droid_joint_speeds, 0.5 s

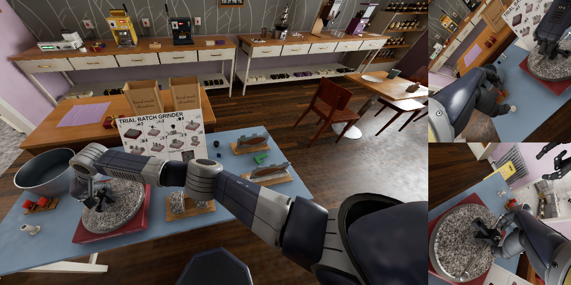R joints -42 73 -52 33 54 -59 -36, 430 356 170, 28 -4 -96, -12 99 -8, 46, tips 15 16 124, 23 77 125, 6 77 126, -10 40 65, -22 39 57. L joints 95 76 -57 69 90 -89 -45, 372 601 285, -2 -1 -100, -97 25 2, 52, tips 15 -14 125, 24 -80 125, 6 -80 125, -10 -40 66, -22 -39 60. Torso joints 630. Base. Camera 111 -13 691, 67 -15 -73, -21 -98 0

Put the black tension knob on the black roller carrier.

[0.09, 0.30, 0.01, 0.18, 0.05, -0.38, 0.21, 0.52, 0.000, 0.000, 0.000, 0.002, 0.002, 0.000, 0.000, 0.000, 0.000, 0.000, 0.000, 0.003, 0.002, 0.000, 0.002, 0.00, 0.00, 0.00, 0.00, 0.00, 0.00, 0.00, 0.46, 0.000, 0.000, 0.000, 0.000, 0.000, 0.000, 0.000, 0.000, 0.000, 0.000, 0.000, 0.000, 0.000, 0.000, 0.000, 0.000, 0.000, 0.000, 0.000]
